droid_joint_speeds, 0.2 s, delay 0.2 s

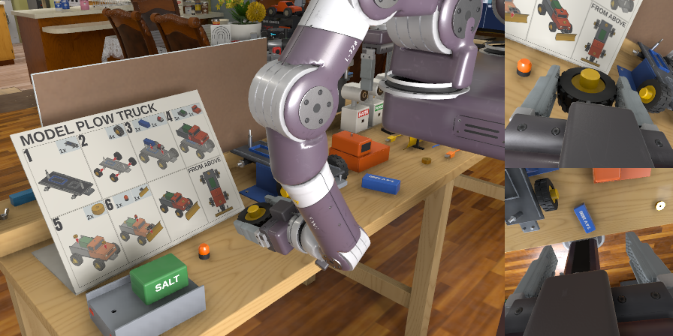R joints -13 12 21 127 0 20 13, 325 -126 1068, 0 0 -100, 0 -100 0, 94. L joints 79 74 58 79 -80 -83 -13, 305 309 883, 98 -9 -19, -4 -95 29, 75. Torso joints 841. Base. Camera -260 852 1329, 66 -63 -40, -69 -72 -2

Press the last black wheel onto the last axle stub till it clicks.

[0.00, 0.00, 0.00, 0.00, 0.00, 0.00, 0.00, 0.00, -1.40, -0.29, 0.07, 0.52, 1.29, -0.61, 0.83, 0.31, 0.000, 0.000, 0.000, 0.00]
